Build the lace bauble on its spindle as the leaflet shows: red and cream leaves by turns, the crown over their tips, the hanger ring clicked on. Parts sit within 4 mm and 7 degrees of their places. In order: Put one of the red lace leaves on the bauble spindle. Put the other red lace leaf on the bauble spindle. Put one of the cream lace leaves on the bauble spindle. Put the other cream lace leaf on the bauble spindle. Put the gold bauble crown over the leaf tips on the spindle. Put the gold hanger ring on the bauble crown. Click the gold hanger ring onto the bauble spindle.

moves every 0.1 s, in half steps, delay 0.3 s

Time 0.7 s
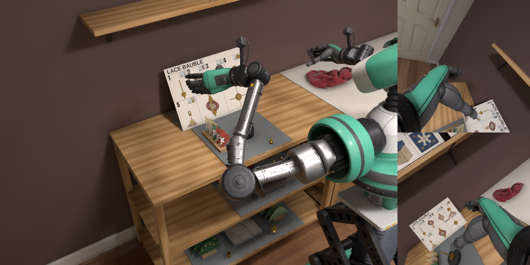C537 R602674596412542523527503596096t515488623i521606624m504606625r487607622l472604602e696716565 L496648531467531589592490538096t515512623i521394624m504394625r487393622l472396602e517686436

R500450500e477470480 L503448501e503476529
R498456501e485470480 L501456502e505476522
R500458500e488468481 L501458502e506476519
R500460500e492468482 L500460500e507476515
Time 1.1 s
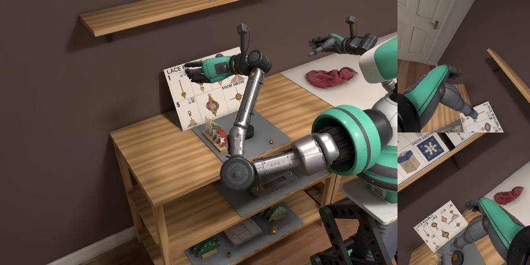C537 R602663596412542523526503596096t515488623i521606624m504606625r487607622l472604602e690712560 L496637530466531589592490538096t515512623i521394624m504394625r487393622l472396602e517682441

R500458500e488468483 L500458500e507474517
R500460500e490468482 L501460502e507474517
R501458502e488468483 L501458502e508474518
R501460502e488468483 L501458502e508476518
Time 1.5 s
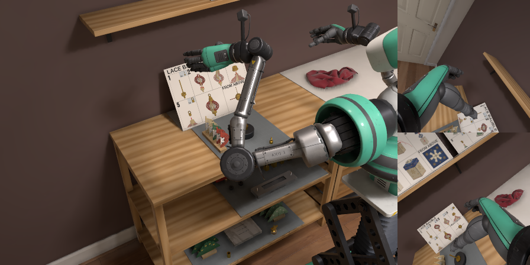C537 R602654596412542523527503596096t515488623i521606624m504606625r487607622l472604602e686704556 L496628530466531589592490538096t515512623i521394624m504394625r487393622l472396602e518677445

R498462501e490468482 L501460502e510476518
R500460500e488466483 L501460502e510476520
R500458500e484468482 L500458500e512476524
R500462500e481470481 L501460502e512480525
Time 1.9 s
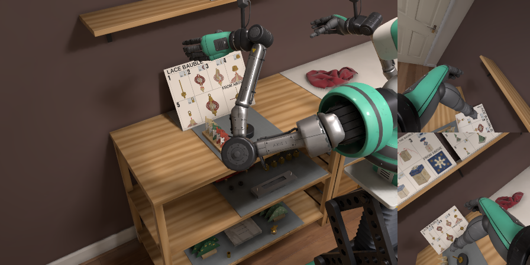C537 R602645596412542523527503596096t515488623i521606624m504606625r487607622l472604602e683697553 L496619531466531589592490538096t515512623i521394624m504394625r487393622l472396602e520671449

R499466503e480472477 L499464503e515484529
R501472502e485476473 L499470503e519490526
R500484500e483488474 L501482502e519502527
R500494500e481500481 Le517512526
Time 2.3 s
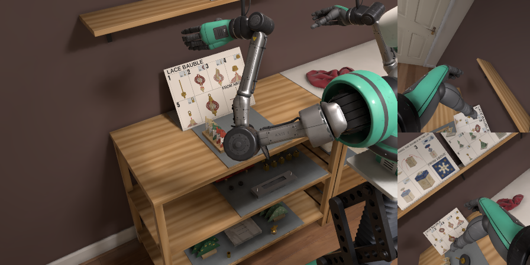C537 R602636596412542523527503596096t515488623i521606624m504606625r487607622l472604602e680689549 L496610531466531589592490538096t515512623i521394624m504394625r487393622l472396602e522666454

hold
L500498500500500500500
hold
hold
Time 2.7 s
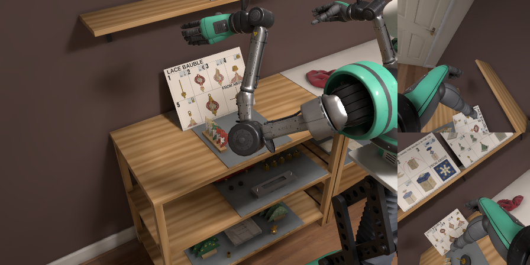C537 R602633596412542523527503596096t515488623i521606624m504606625r487607622l472604602e676687543 L496607531466531589592490538096t515512623i521394624m504394625r487393622l472396602e526666460

B501501501
L500498500 B504504508
B508510519
B514517531
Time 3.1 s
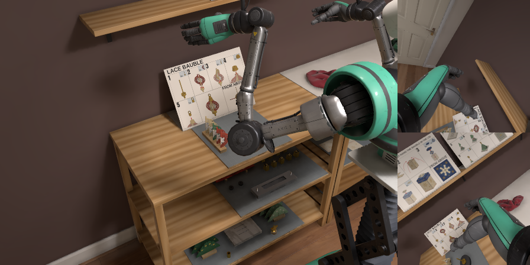C537 R602633596412542523527503596096t515488623i521606624m504606625r487607622l472604602e676687543 L496607531466531589592490538096t515512623i521394624m504394625r487393622l472396602e526666461

B519524543
B523530553
B526535561
B529538568
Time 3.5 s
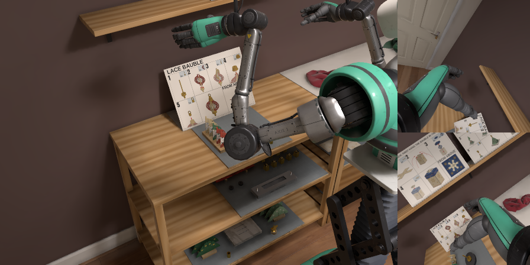C537 R587633595411542517520503598096t515488623i521606624m504606625r487607622l472604602e666687547 L487607522460531586589490545096t515512623i521394624m504394625r487393622l472396602e521666456

B531541573
B532543576
B532544577
B532544576
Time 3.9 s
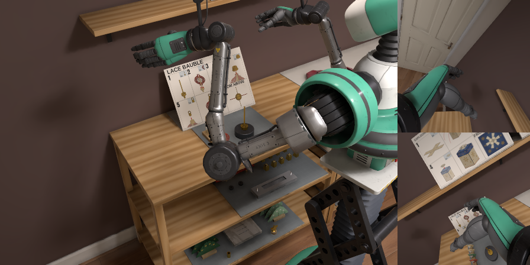C537 R543633585409542499501503600096t515488623i521606624m504606625r487607622l472604602e634687553 L458607495444531577579490561096t515512623i521394624m504394625r487393622l472396602e508666437

B531542573
B529538568
B526534561
B523529553
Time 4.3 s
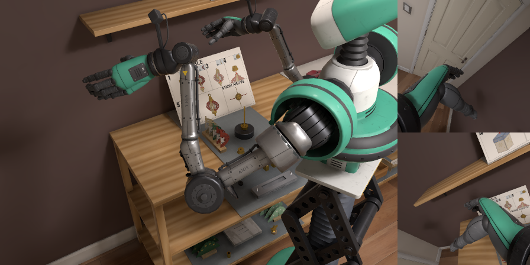C537 R496633563412542479478503597096t515488623i521606624m504606625r487607622l472604602e591687552 L433607455428531562562490577096t515512623i521394624m504394625r487393622l472396602e495666411

B519524543
B514517531
B509510519
hold
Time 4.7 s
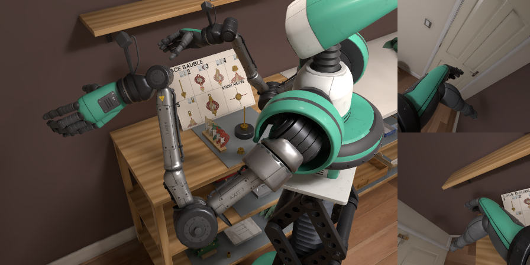C537 R464633538417543464461503592096t515488623i521606624m504606625r487607622l472604602e558687544 L421608421418531549548490587096t515512623i521394624m504394625r487393622l472396602e490666387

hold
hold
hold
hold
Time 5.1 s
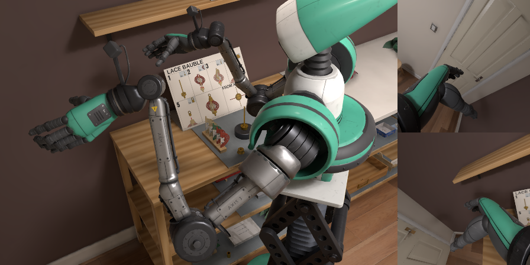C537 R456633531419543460457503590096t515488623i521606624m504606625r487607622l472604602e547687540 L419608412416531545544490589096t515512623i521394624m504394625r487393622l472396602e489666379

hold
hold
hold
hold
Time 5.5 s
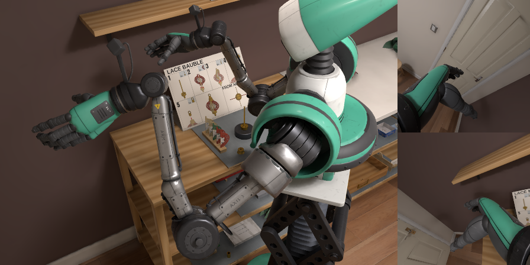C537 R457633531419542460457503590096t515488623i521606624m504606625r487607622l472604602e547687540 L420607413416531544544490589096t515512623i521394624m504394625r487393622l472396602e489666380

hold
hold
Rr500498500
Ri501500500m501500500r500475500l501490505
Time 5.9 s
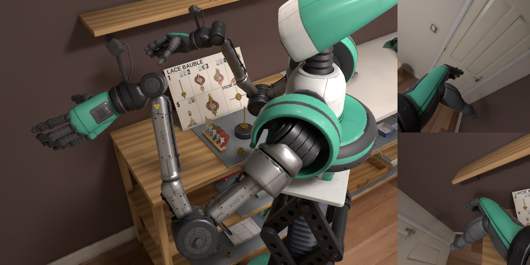C537 R457633532419542460457503590096t515488623i521606624m504606625r487607622l472604602e547687540 L420607413416531545544490589096t515512623i521394624m504394625r487393622l472396602e489666380

Ri502500500m502500500r501445484l504460505
Rr502440459l507438484
Ri502500500r502460446l506447458
Rl503474456
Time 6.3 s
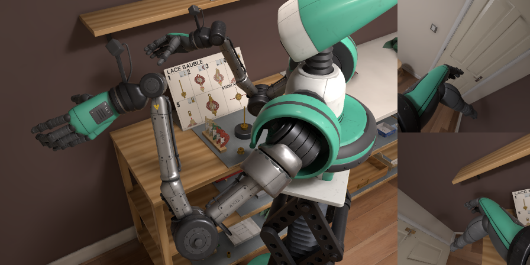C537 R456633531419542460457503590096t515488623i522605624m504606625r487592622l472599605e547687540 L420607413416531545544490589096t515512623i521394624m504394625r487393622l472396602e489666380

hold
Rr501500495l500500492
R501502502t500503501i500494501m500497500l501500495
R502514506499498498500t500509501i500488501m500491500r500500499e517502520
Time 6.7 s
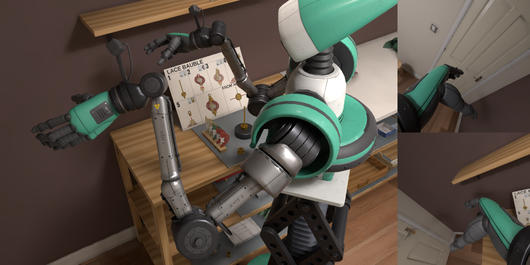C537 R457633531419542460457503590096t515488623i524605624m506606625r490540569l478538567e547687540 L420607413416531545544490589096t515512623i521394624m504394625r487393622l472396602e489666380

R504532513499496496500t500511501i500486501m500488500e534506535
R509556522498492494500t500511500i500488500m500488500e549522522
R514576531499490492500t500511500i500489500m500488500e561538500
R520586536499492492500t500513500i500489500m500488500e572540496
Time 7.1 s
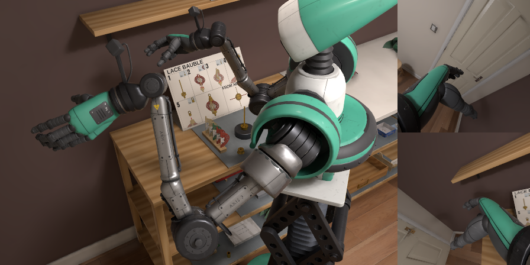C537 R457635532420543459456503590090t515493624i524596626m506601625r490540566l479539560e548687542 L420607412416531545544490589096t515512623i521394624m504394625r487393622l472396602e489666380

R522590537500492494500t500514500i500489500m500488500e580534502
R528590535500492494500t500512500i500488500m500488500e583530503
R534588535500494494500t500511500i500488500m500488500e585524502
R539586536502496493500t500510500i500487500m501488500
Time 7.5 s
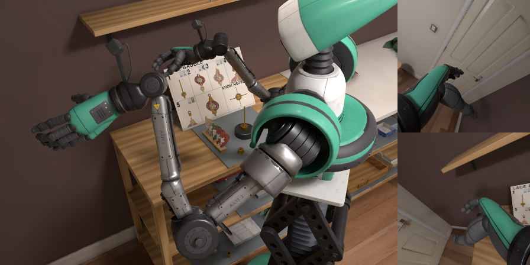C537 R460652539425547454450506587061t515508624i524582626m506585625r490540566l479539560e561693544 L420607413416531545544490589096t515512623i521394624m504394625r487393622l472396602e489666380

R543584537503498495500t500509500i500488500m501488500
R547580535505498494500t500510500i500494500m500488500
R551578534505500494500t500510500i500496500m500494500
R555574535505500494500t500501500i500498500m500499500
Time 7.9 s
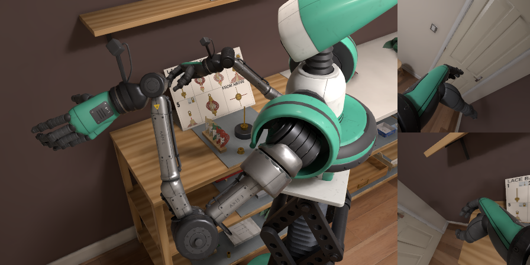C537 R468672546429551451447508584033t515521624i524567626m506571625r490540566l479539560e580699545 L420607413416531545544490589096t515512623i521394624m504394625r487393622l472396602e489666380

R560572536506500494500t501511497i499492498m500494498r500500499l500501498
R563568534508502493500t500501500i500499500m500498500r500500501l500501500
R567566533508502493500t500508498i499497498m500496498r500500499l500500499
R571562532510502493500t501516495i499494498m499493497r500501498l500500498
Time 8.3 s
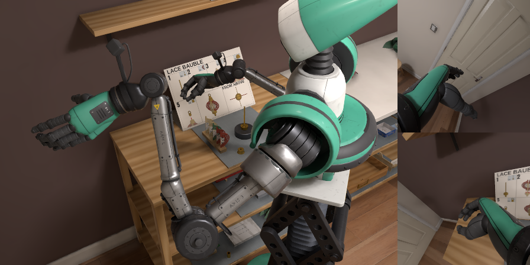C537 R480689554432555452447507584018t515529624i524561626m507563625r490540566l479539560e599700543 L420607413416531545544490589096t515512623i521394624m504394625r487393622l472396602e489666380

R575558533510504493500t499500500i500501500m499500500r500501500l500499500
R577552532512504492500t499495502i501504502m500503502r500500501l500500501
R579548531514502491500i501506502
R582544533514502491500t500495502
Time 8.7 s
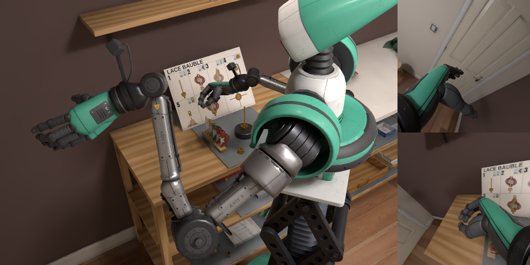C537 R495703562434562458448504586000t516542621i523555624m506556623r490540564l478539558e617696539 L420607413416531545544490589096t515512623i521394624m504394625r487393622l472396602e489666380

R584540532514502491500e568450483
R581536529515502489500e560450483
R569536524513502489500e545460482
R544540513510502493500e524480484
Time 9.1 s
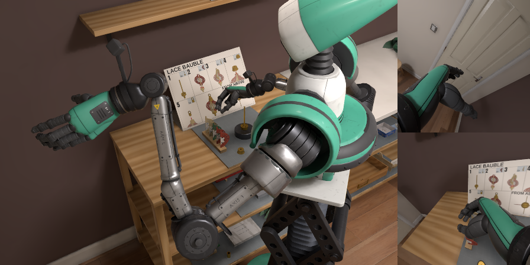C537 R514714569437570466450498587012t515533624i524561626m506561625r490540566l478539560e633688535 L420607413416531545544490589096t515512623i521394624m504394625r487393622l472396602e489666380

R518544505505502496500
R500548500
R491544497502500499500
R490534495
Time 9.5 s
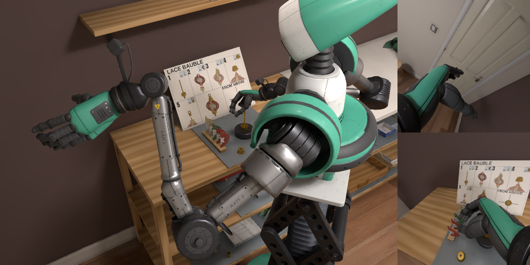C537 R526723574441576473451493587013t515533625i524561626m506561625r490540566l478539560e643679531 L420607413416531545544490589096t515512623i521394624m504394625r487393622l472396602e489666380

R492520496
R497508499
R500502500
hold
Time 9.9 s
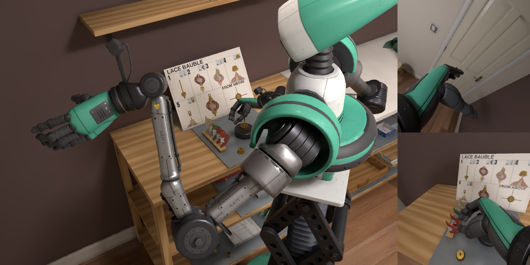C537 R525731573442577474451493587013t515533625i524561626m506561625r490540566l478539560e641682529 L420607413416531545544490589096t515512623i521394624m504394625r487393622l472396602e489666380

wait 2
R493506498
R486516496
R481528492
R475536489
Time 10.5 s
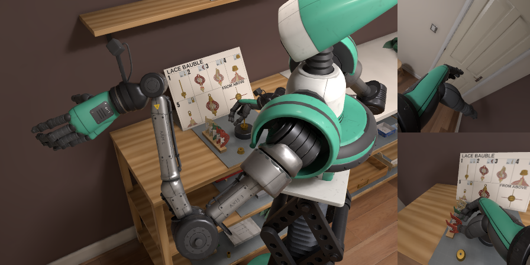C537 R525732573442577474451493587013t515533625i524561626m506561625r490540566l478539560e641683529 L420607413416531545544490589096t515512623i521394624m504394625r487393622l472396602e489666380

R474536490
R474532490
R481526492
R485522492
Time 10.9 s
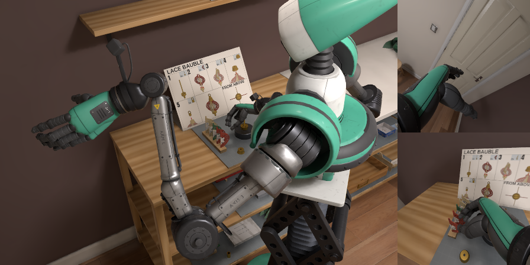C537 R521738571442577474451493587013t515533625i524561626m506561625r490540566l478539560e636688528 L420607413416531545544490589096t515512623i521394624m504394625r487393622l472396602e489666380

R487516494
R491510497
R496504499
hold
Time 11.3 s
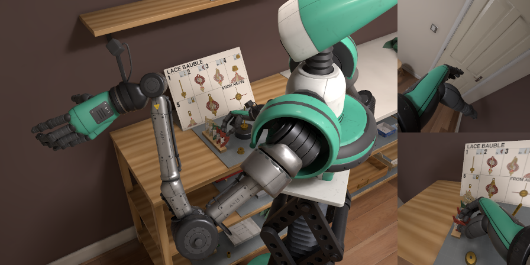C537 R516744569442577474451493587013t515533625i524561626m506561625r490540566l478539560e631692526 L420607413416531545544490589096t515512623i521394624m504394625r487393622l472396602e489666380

hold
Rt500504500i500496500m500497500
Rt500507500i500494500m500495500
Ri500494500m500495500
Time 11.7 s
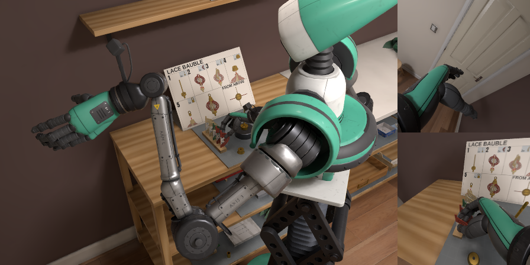C537 R515745569442577474451493587013t515533625i524561626m506561625r490540566l478539560e630693525 L420607413416531545544490589096t515512623i521394624m504394625r487393622l472396602e489666380

Rt500506500i500493500m500495500
Rt500505500m500495500
Rt500504499i499497499m500498499
Rt501513495i498494497m500496497r500500498l501500498
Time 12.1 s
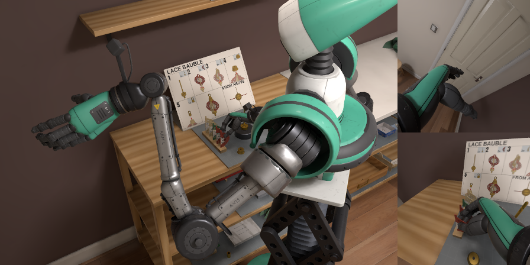C537 R515745569442577474451493587002t515539625i524555626m506556625r490540566l478539560e630693525 L420607413416531545544490589096t515512623i521394624m504394625r487393622l472396602e489666380

Rt502520491i497491495m499493495r500500497
Rt503522490i497489495m499491495l501501497
Ri497488495m499490495r500500497
R500494500r500500497l501500497
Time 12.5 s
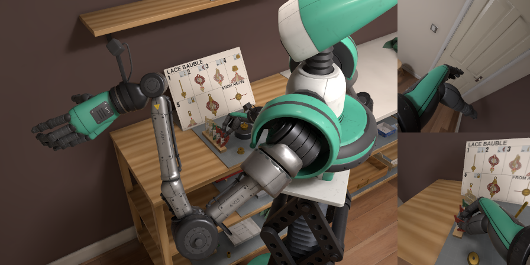C537 R515745569442577474451493587000t515541625i524554626m507554625r490540565l479539559e630693525 L420607413416531545544490589096t515512623i521394624m504394625r487393622l472396602e489666380

R502486499l500500498
R503476501r500500497l500500498
R505466503l500500498
R520460504
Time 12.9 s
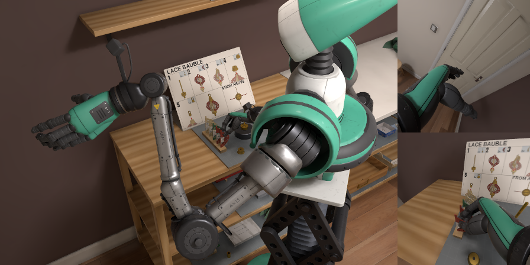C537 R514744569442577474451493587000t515542624i523553626m506554625r490540561l479540556e630693525 L420607413416531545544490589096t515512623i521394624m504394625r487393622l472396602e489666380

R540460506500502500500r500501497l500501498
R563468514500504500500
R583478522499504498500
R587484535499506498500r500501499l500501499
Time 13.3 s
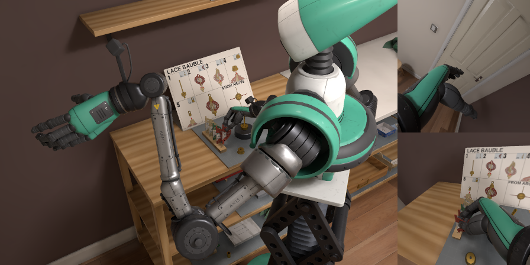C537 R518737569442577474452493587000t515542624i523553626m506554625r490540559l479540553e633691525 L420607413416531545544490589096t515512623i521394624m504394625r487393622l472396602e489666380

R583488549500506500500
R569490566502506499500
R555490579501506497500t502520491r499501499
R537490583499506498500e509456554
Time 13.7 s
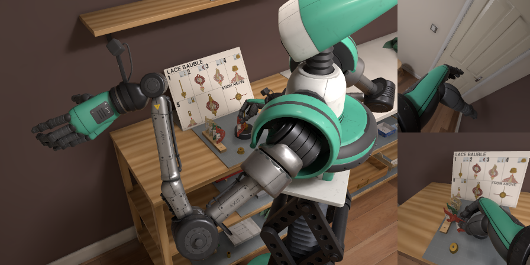C537 R535732576441578476455493589000t515542624i523553626m506554625r490541557l478541552e645679526 L420607413416531545544490589096t515512623i521394624m504394625r487393622l472396602e489666380

R523494579499506498500e496480541
R509502556e490504520
R498508528502502499500e489518506
R494510508502502499500e491518499
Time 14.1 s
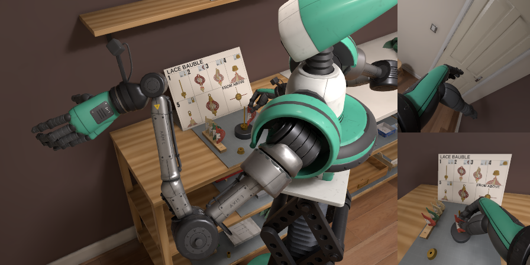C537 R546730593441578479459493591000t515542624i523553626m506554625r490542556l478542551e651665536 L420607413416531545544490589096t515512623i521394624m504394625r487393622l472396602e489666380

R496508499e494516494
R497504497e496508495
Re499504498
hold
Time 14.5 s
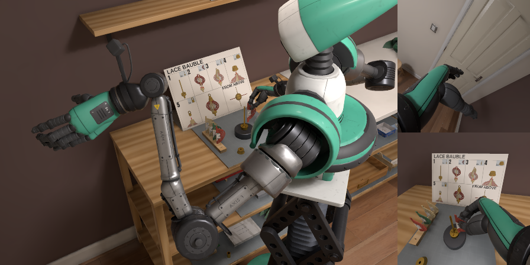C537 R546732598441579481460493592000t515542624i523553626m506554625r489542556l478542551e649667540 L420607413416531545544490589096t515512623i521394624m504394625r487393622l472396602e489666380

hold
hold
hold
R497500497500494500500e501484516
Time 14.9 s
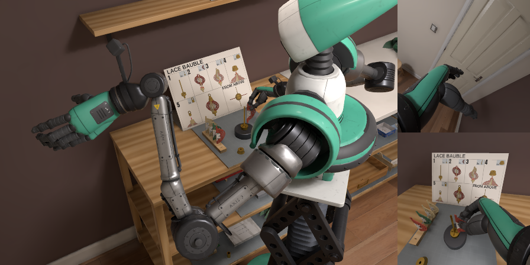C537 R546732598441579481461493592000t515542624i523553626m506554625r489542556l478542551e648668539 L420607413416531545544490589096t515512623i521394624m504394625r487393622l472396602e489666380

R494500495498490501500e499476530
R493502498498492501500e497488518
R496504499e496506501
hold
hold
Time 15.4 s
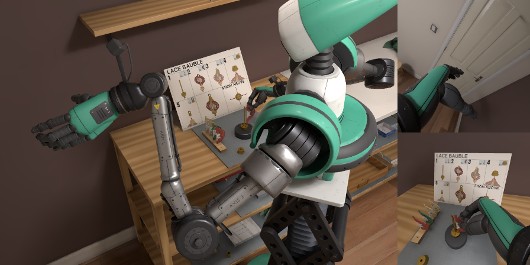C537 R545732597442578478457493590000t515542624i523553626m506554625r489542556l478542551e648666542 L420607413416531545544490589096t515512623i521394624m504394625r487393622l472396602e489666380

hold
hold
hold
hold
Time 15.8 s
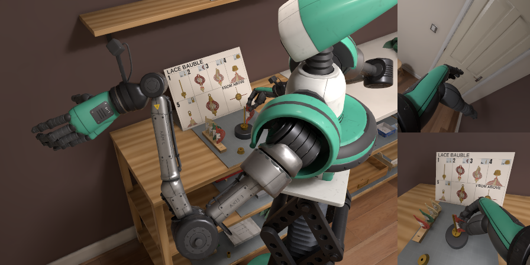C537 R544733597442578477456494590000t515542624i523553626m506554625r489542556l478542551e648666542 L420607413416531545544490589096t515512623i521394624m504394625r487393622l472396602e489666380

hold
R498502501
R496504501e495516491
R496504501e493522485
R498506501e494516489
R498506501e496510495
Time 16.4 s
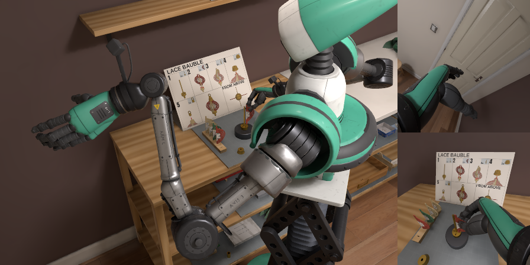C537 R544733597442578477456494589000t515542624i523553626m506554625r489542556l478542551e648666543 L420607413416531545544490589096t515512623i521394624m504394625r487393622l472396602e489666380

R500506500
R500504500
R498504501
R498506501
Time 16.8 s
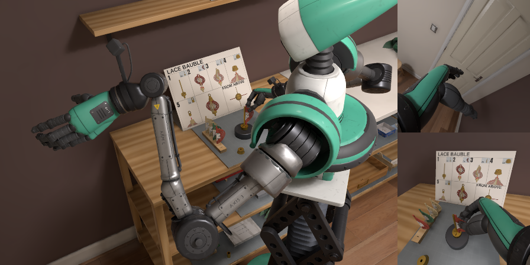C537 R544734597442578477456494590000t515542624i523553626m506554625r489542556l478542551e647670540 L420607413416531545544490589096t515512623i521394624m504394625r487393622l472396602e489666380

hold
R501502502
hold
R500500500
